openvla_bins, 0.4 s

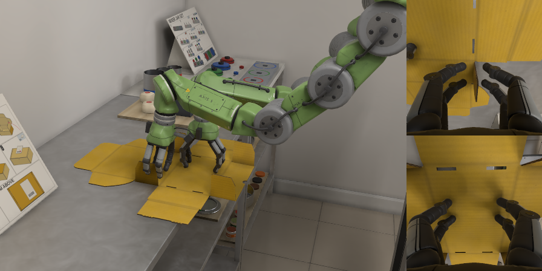R -4 88 1590, -3 92 39, 95 15 -27, 82, tips 18 -48 147, 18 49 146, -18 49 146, -18 -46 147. L -132 94 1464, -16 89 43, -31 37 -88, 29, tips 18 23 147, 18 -22 147, -18 -22 147, -18 23 147. Base. Camera 720, 3 -92 -39

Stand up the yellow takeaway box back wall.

128 128 128 128 128 128 158 128 128 128 128 127 128 128 128 128 128 127 128 126 129 129 128 128 128 58 128 128 128 128 128 128 128 128 128 128 128 128 128 128 128
